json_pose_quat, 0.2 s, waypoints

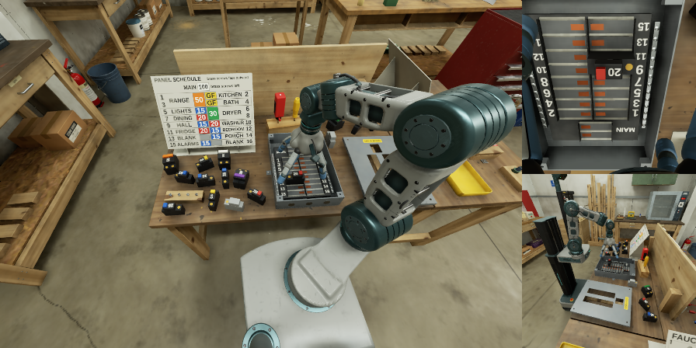R 428 -63 169, 0 0 -100, 77 64 0, 160, tips 0 -93 158, 123 0 139, 0 93 158, -123 0 138. Base. Head -9 55. Camera 11 151 735, 56 -9 -82, -16 -99 0
{"arm": {"position": [0.428, -0.063, 0.169], "rotation": [0.000, -0.426, -0.905, 0.001], "gripper": 0.160, "thumb": [0.000, -0.093, 0.158], "index": [0.123, 0.000, 0.139], "middle": [0.000, 0.093, 0.158], "ring": [-0.123, 0.000, 0.138]}, "base": [0.000, 0.000, 0.000], "head": [-0.160, 0.968]}

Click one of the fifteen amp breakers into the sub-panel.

{"arm": {"position": [0.434, -0.034, 0.168], "gripper": 0.144, "thumb": [0.000, -0.082, 0.158], "index": [0.124, 0.000, 0.138], "middle": [0.000, 0.082, 0.158], "ring": [-0.124, 0.000, 0.138]}}
